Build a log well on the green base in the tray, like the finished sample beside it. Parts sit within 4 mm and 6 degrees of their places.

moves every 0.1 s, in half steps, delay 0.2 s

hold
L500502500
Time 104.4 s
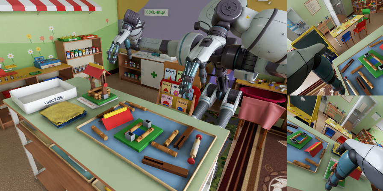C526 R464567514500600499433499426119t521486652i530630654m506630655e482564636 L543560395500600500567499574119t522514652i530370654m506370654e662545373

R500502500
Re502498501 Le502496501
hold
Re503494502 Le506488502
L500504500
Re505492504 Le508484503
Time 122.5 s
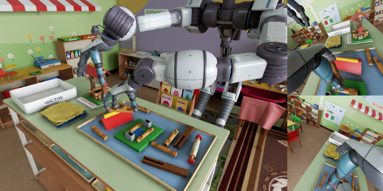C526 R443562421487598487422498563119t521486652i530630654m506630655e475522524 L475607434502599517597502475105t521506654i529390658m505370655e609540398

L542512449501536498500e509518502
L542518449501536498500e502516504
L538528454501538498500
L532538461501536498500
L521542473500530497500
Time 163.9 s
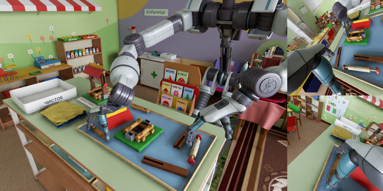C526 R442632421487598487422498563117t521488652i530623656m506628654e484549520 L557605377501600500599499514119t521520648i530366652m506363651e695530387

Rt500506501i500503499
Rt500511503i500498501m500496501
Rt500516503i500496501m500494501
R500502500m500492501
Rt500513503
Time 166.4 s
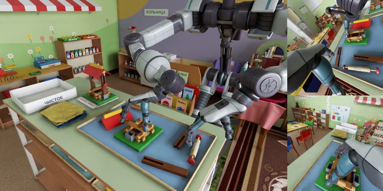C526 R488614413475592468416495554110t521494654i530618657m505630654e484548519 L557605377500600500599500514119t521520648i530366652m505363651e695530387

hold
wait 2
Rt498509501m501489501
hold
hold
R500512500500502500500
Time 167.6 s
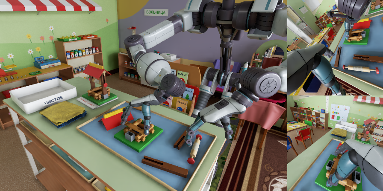C526 R488618413474591469417495555109t520494654i530618657m506630654e485551519 L557605377501600500599499514119t521520648i530366652m506363651e695530387

R499506502t500503500i500501500m500497500
R498504503t500500499m499500500
Rt500500499i500502500m500501500
Rt500499500m500501500
Rt500499501i500502500
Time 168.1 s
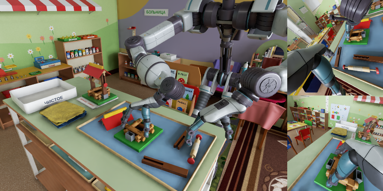C526 R487621413474591469417495555111t521493653i530618657m506631654e486552519 L557605377501600500599499514119t521520648i530366652m506363651e695530387

Rt500497500i500504499m500503498
Rt500492497i500510496m500506496
Rt500488495i500515494m500508495
Rm500505497
Rt501495497m500502499
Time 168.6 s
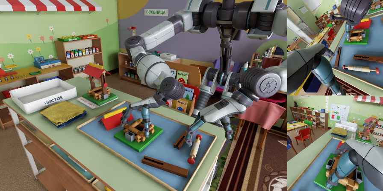C526 R487621413474591469417495555119t520489653i530623656m506634652e486552519 L557605377501600500599499514119t521520648i530366652m506363651e695530387

Rt501499499i500503499m500499501
Rm500498501
R500496500i500501499m500498501
R502472507e490482503
R505450519i500499500m500499501
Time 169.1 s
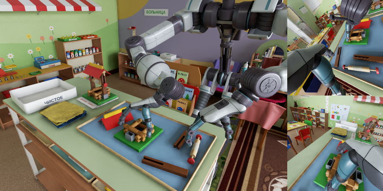C526 R487621413474591469417495555119t521480648i530636650m506638650e486552519 L557605377501600500599499514119t521520648i530366652m506363651e695530387

R508452552499496502500t500502501i500498501m500499500
R510476586498494503500t500506502i500496502e463490572
R509492603498494503500t499500500i500502499e462494586
R507498606496496502500t500503501i500500499m500499501e466498590
R507506606496496502500t500497499i500502499m500500501e472500592
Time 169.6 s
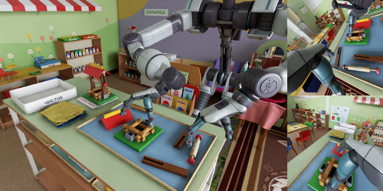C526 R489613423474591467415495553119t522482649i530634651m506636651e480548528 L557605377500600500599500514119t521520648i530366652m506363651e695530387

R508510604498494503500e477500593
R508510604498494503500e481496591
R508514604499494502500e484496593
R507516603497496500500e487496593
R506516600496496502500e491494591
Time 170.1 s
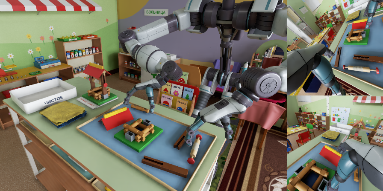C526 R491613451473588462413494549119t521481649i530635650m506636652e473547552 L557605377500600500599500514119t521520648i530366652m506363651e695530387

R507520596498496503500e494494586
R506522585498496503500e499494577
R504524561499496502500
R502522537
R502514517500498500500
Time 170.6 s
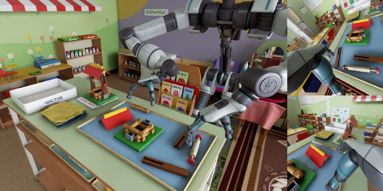C526 R493618477473586458411494545119t521481649i530635650m506636652e471546576 L557605377500600500599500514119t521520648i530366652m506363651e695530387

hold
hold
hold
hold
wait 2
R502504501491500506500e509520514
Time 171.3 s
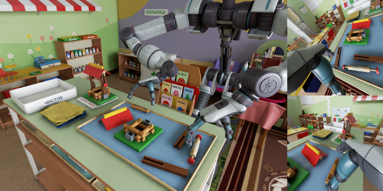C526 R494621482473586457410494544119t521481649i530635650m506636652e471546581 L557605377501600500599499514119t521520648i530366652m506363651e695530387

R504510505482500511500e518538529
R504514511476502515500e522548537
R506512509473500515500e525548537
R505510506477500513500e523540530
R502510504484500511500e519530522
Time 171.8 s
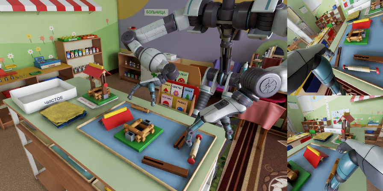C526 R494622482466578447411492545119t522481649i530635650m506636652e474552586 L557605377501600500599500514119t521520648i530366652m506363651e695530387

R497518498e518530516
R496530492e520534513
R496530489e518532509
R494526491499500502500t500501501m500498501e515524507
R496522495t500504503i500497503m500495503e514522505
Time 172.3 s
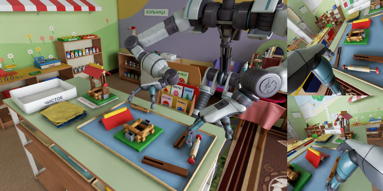C526 R494627481462571440411491546119t522481649i530635650m506636652e480562591 L557605377501600500599500514119t521520648i530366652m506363651e695530387

R496512495m500495503e510516507
Rt500505502i500495503
Rt500505502m500498500
Rt500502501m500499500
R500502500t500503501i500496501m500497500
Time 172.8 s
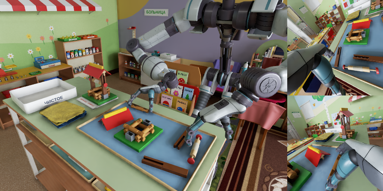C526 R493631480462570440411491545119t522485651i530632653m506631655e483567592 L557605377501600500599499514119t521520648i530366652m506363651e695530387

Ri500497501m500499500e507508508
Rt500506502i500495502m500497501
Rt500512503i500492502m500495500
Rt499500500i500499500m500499500
Rt500499500i500501499m500501500
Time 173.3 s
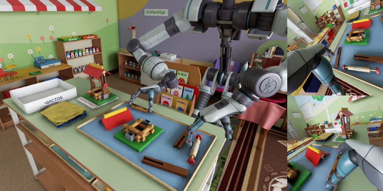C526 R493631480462570440411491546117t522490653i530626655m506628655e484568593 L557605377501600500599500514119t521520648i530366652m506363651e695530387

Rt499504501m500498501e508510509
Rt500511503i500501500m500496501
Rt500515503i500498500m500494500
hold
R500502500t499511502m501492500
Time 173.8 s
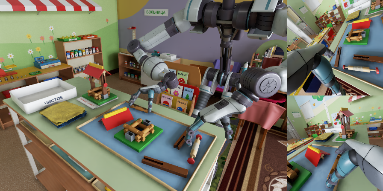C526 R493631480462570440411491546111t522493654i529619657m505629655e485569594 L557605377501600500599499514119t521520648i530366652m506363651e695530387

Rt499509502m501491501e508510509
Rt498508502m501490502
hold
hold
hold
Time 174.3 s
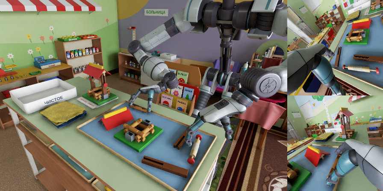C526 R493631480462570440411491546109t523495654i529617656m506631654e486570596 L557605377501600500599499514119t521520648i530366652m506363651e695530387

R501474498501500498500e504504508
R503446490505502496500
R506440459512504491500
R507448422520504487500
R508460400525504484500e494518380
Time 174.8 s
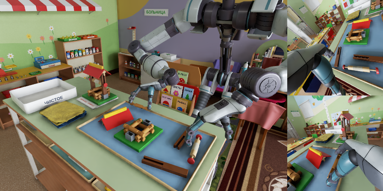C526 R493624479463572442412491546109t522495654i529618656m506631654e486571596 L557605377501600500599499514119t521520648i530366652m506363651e695530387

R509470399525504484500e499514373
R508478418521504486500e500504392
R506484436514504488500e483470404
R503486447512504491500e466434409
R504486442513502490500e467420402
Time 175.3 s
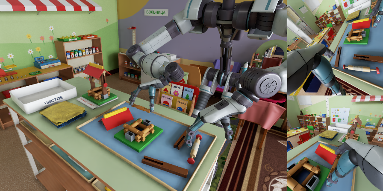C526 R496616455472587460413495549109t522495654i529618656m506631654e484572564 L557605377501600500599499514119t521520648i530366652m506363651e695530387

R505484421518504486500e479422386
R506486406523504483500e496436376
R507486405522504481500e512452386
R506496419518504483500e520470407
R503504444513504490500e521488436
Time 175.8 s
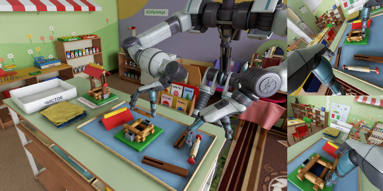C526 R497613437481595474414497551109t522495654i529618656m506631654e479556540 L557605377501600500599499514119t521520648i530366652m505363651e695530387

R501510468508502493500e516498462
R503508487504500495500
hold
R499500502
hold
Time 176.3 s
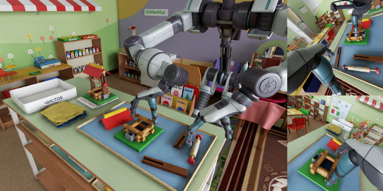C526 R498614427488598483415499553109t522495654i529618656m506631654e484552524 L557605377501600500599499514119t521520648i530366652m506363651e695530387

hold
hold
hold
R500512500
R500522500500498503500
R500528500
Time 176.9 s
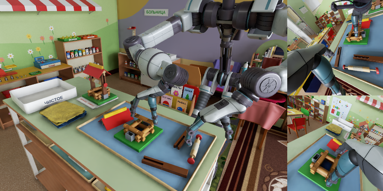C526 R498615427488598483415499553109t522495654i529618656m506631654e483553525 L557605377501600500599499514119t521520648i530366652m506363651e695530387

R500524497500500500500
R501518498
R502510501t499506501m500492501
R499506502t500502500m500497500
R498504503t500499500m500501500
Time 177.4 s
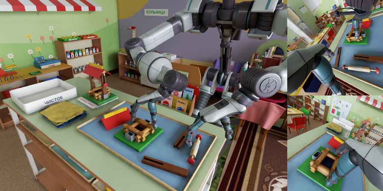C526 R498621427488598483415498552109t522495654i529618656m506631654e485555525 L557605377501600500599499514119t521520648i530366652m506363651e695530387

Ri500501500
Ri500502500m500501499
Rt500499500i500502500m500501499
Rt500498500i500503500m500503498
Rt500490496i500510496m500507496
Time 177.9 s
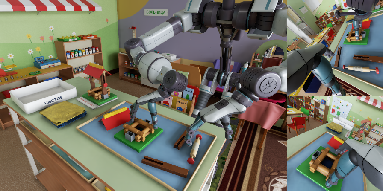C526 R498621427488598483415498552112t522493654i529619656m506632654e485556525 L557605377501600500599499514119t521520648i530366652m506363651e695530387

Rt500488495i500514494m500507496
Rt500489495i500512495m500504497
Ri501511495m501500500
Ri501508496m500498501
Ri501507496
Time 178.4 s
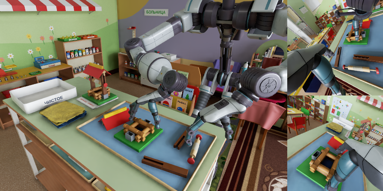C526 R498621427488598483415498552119t522481649i529628654m505639649e485556525 L557605377501600500599499514119t521520648i530366652m506363651e695530387

R500496500i500506497 L500496500
R500476500500498500500i500506497 L500476500
R500454503500494500500t500501501i500496501m500498501e484472505 L500454500
R492450504501482498500t500504503i500492502m500495503 L500440500
R482462504504470498500t500508504i500490501m500492504 L502444501
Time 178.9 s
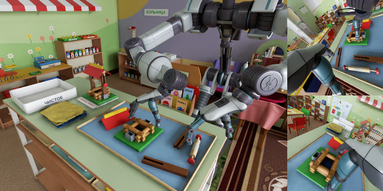C526 R498618427488598483414498551119t522480648i530631653m506637650e484555525 L557602377500600500599500514119t521520648i530366652m506363651e695529387

R473472502504464498500t500510504i500493499m500490503 L499454502
R470476500504464498500t500512502m500489501 L499472502
R468478499504464498500t499510502i500495499m500489501e471460538 L500488500
R467478497504464498500t499508500i500493500m500489500e472458539 Le498492499
R466478499504464498500t500507500i500490500m500489500e476462542
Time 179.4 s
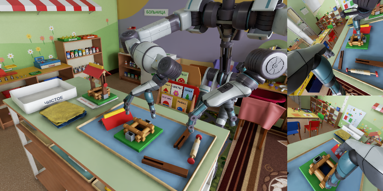C526 R492608427494599484402498522105t522494653i529616655m506623654e476543534 L557590377501600500599500514119t521520648i530366652m506363651e697525386

R466480499503464500500t500509500i500489500m500489500e479466544
R466482499503464500500t500510500i500489500m500489500e480470543
R464482498503464500500t500511500i500489500m500489500e482470544
R464484498503464500500t500511500i500489500m500489500
R464482498503464500500t500511500i500489500m500489500
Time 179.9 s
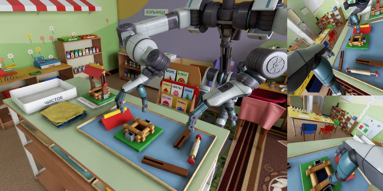C526 R484604427499599487400498492078t521505653i529601655m506607655e471535542 L557590377501600500599499514119t521520648i530366652m506363651e697524386

R463484499503464500500t500511500i500495500m500489500
R463484499503464500500t500510500i501496500m500490500
R464482498502464501500t500510500m500495500e489474534
R464484498503464502500t500499500i500498500m500499500e490472533
R465486496503464502500t500503499i500495499m500498499e493478530
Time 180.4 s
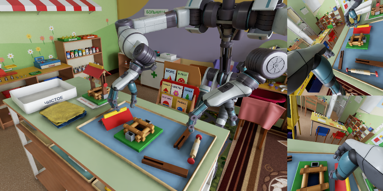C526 R474599427502600492409499459048t521521653i530590655m506591655e468529553 L557590377501600500599499514119t521520648i530366652m506363651e697524386

R464486498502464501500t500501500i500499500m500498500e494480528
R464488498502464501500t500505500
R463488499503464502500t500502500i499500500
R464488498503464502500t500508499i500496499m500497499
R464490498502464501500t500501500i500501500m500499500
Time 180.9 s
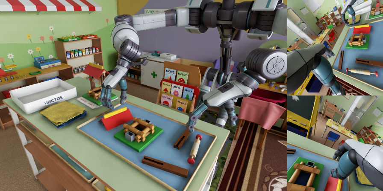C526 R465595426502600496428499431042t521526653i530587655m506588654e466523560 L557590377501600500599499514119t521520648i530366652m506363651e697524386

R464492498502464501500t500501500m500501500
R464494498500466503500e498484509
R471502498500472503500m500501500
R481506498500478503500
R493508500
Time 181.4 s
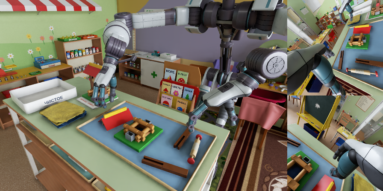C526 R455593426500600499454499411039t521528653i530588655m506588654e465519564 L557590377501600500599499514119t521520648i530366652m506363651e697524386

R497502500500496500500
hold
hold
hold
L498500503
L491500508500504500500
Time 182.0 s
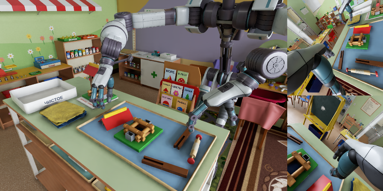C526 R454594426500600499461499408039t521528653i530588655m506588654e465519564 L557590377501600500599499514119t521520648i530366652m506363651e697524386

L485500516500510497500e482518497
L478500526498514496500e474530498
L473502535496518495500e467538497
L468498541496522495500e460542500
L468504549496526495500e456552502
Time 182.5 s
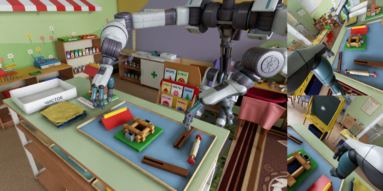C526 R454595426500600499461499408039t521528653i530588655m506588654e465519564 L555590380502600499600498507119t521520648i530366652m506363651e693528386

L466498552498528496500e451560505
L469502554499530494500e450568510
L472498554500532497500e451574515
L476498552501532498500e451576521
L481500551503530500500e455580526
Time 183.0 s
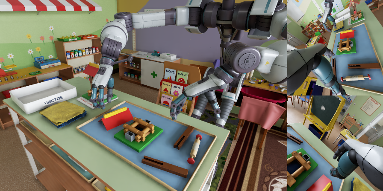C526 R454595426500600499461499408039t521528653i530588655m506588654e465519564 L547590393506600496598494484119t521520648i530366652m506363651e681542387

L488500546503530500500e459578531
L494502541504528501500e462576534
L497502533504524501500e468570536
L502506527503522502500e473564535
L504504521505518504500e479554531
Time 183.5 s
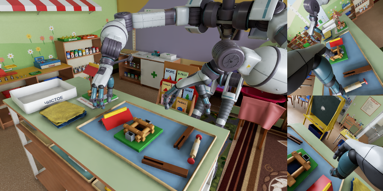C526 R453594426500600499461499408039t521528653i530588655m506588654e465519564 L542589406504600497590495456119t521520648i530366652m506363651e670562394

L505506516504514501500e484544528
L504504511503510500500e486532522
L502502507502508501500e492520514
L502502504e498510506
hold
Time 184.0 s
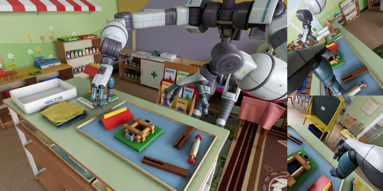C526 R453594426500600499461499408039t521528653i530588655m506588654e465519564 L543590411501600500582499442119t521520648i530366652m506363651e665577403

hold
hold
hold
L500508500t500496502i500507502m500504502
L500516500t500493504i500511503m500507504
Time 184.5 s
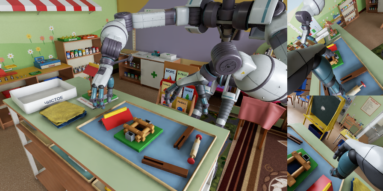C526 R454594426500600499461499408039t521528653i530588655m506588654e465519564 L543590412501600500581500442119t521520648i530366652m506363651e665577403

L500522500t500490504i500512502m500510503
L500524500t500489503i500508499m500511501
L500530500t500488502m500512500
L500532500t500493501i500505499m500511500
L500534500t500498500i500507500m500511501
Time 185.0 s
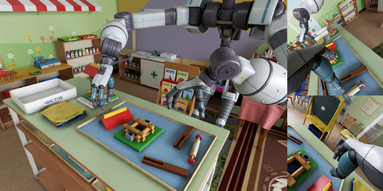C526 R454594426500600499461499408039t521528653i530588655m506588654e465519564 L543595412501600500581500442109t521509653i530383655m506375654e666578404

L500536500t500498499i500510500m500511500
L500536500t500495500i500511500m500511500
L500536500t500491500i500511500m500511500
L502536501t500490500i500511500m500511500
L502536501t500489500i500511500m500511500
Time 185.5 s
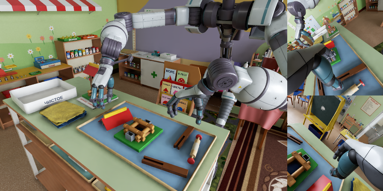C526 R454594426500600499461499408039t521528653i530588655m506588654e465519564 L543604412501600500581500442086t521501653i530395655m506392654e668582406

L500534500t500489500i500511500m500512500
L500534500t500489500i500505500m500511500
L500534500t500489500i500504500m500505500
L500532500t500489500i500502500m500504500
L500526500t500489500
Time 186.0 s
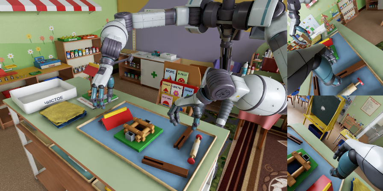C526 R454594426500600499461499408039t521528653i530588655m506588654e465519564 L544614412501600500581500442054t521484653i530410655m506410654e669584409

L500524500t500495499i500506499m500504499
L500522500t500501500i500501500m500501500
L500520500t500499500i500499500m500499500
L500516500t500494500i500502500m500501500
L502514501t501485497i500508498m500504499
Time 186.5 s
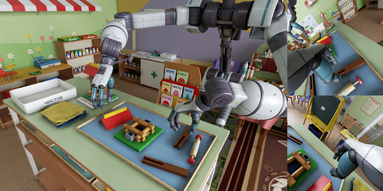C526 R454594426500600499461499408039t521528653i530588655m506588654e465519564 L543621412501600500581500442042t521475653i530413654m506413654e670587411

L502510501t500499500i500499500m500499500
L500506500
Lm500497501
L500502500
hold
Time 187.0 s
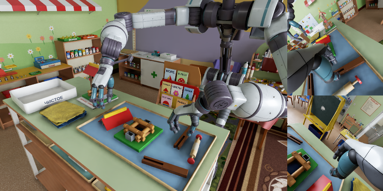C526 R454594426500600499461499408039t521528653i530588655m506588654e465519564 L543623412501600500581500442037t521471653i530413654m506412654e670588412

hold
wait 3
L500514497
L500528497502500501500
L498538499
L498538499t500498500i500501500m500502500
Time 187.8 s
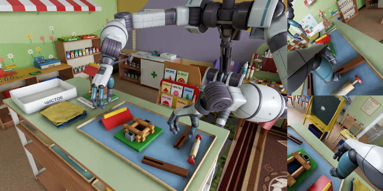C526 R454594426500600499461499408039t521528653i530588655m506588654e465519564 L543626412501600500581500442040t521472653i530412654m506412655e670588412

L500532500t500494500i500504500m500506500
L502522501t500491500i500508500m500509500
L500510500t500490500i500510500m500506500
Lt500496500i500504500m500506500
Lt500501500m500501500
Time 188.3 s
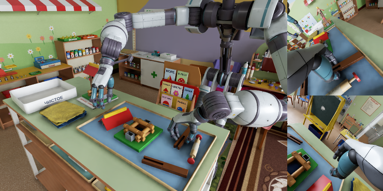C526 R454594426500600499461499408039t521528653i530588655m506588654e465519564 L543634412500600501581500442026t521465653i530419655m506419655e671591414

Lt501490497i500506498m500505498
Lt502478493i500513496m500507497
Lt503470490i500518494m501510496
Li500518494
Lt502472490i500519494m501511496
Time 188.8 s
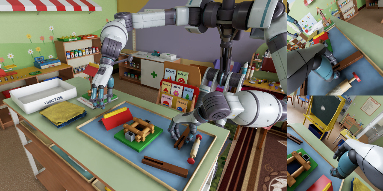C526 R454595426500600499461499408039t521528653i530588655m506588654e465519564 L543634412500600501581500442022t522463653i530420654m506421655e671591414

hold
hold
L494472501496500502500
L486442502489502504500t502473491i499518494
L466430502478504509500t502474491i499517494m500510496
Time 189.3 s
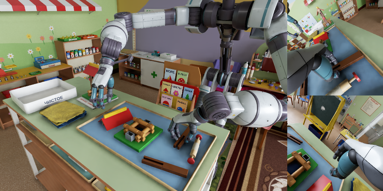C526 R454594426500600499461499408039t521528653i530588655m506588654e465519564 L543633412500600501581500442022t522463653i531421654m506420655e671591414

L449438504470506513500
L438440503467508517500t502476492i499516495
L433444502467508517500
L433448499467508517500
L432448501467508517500
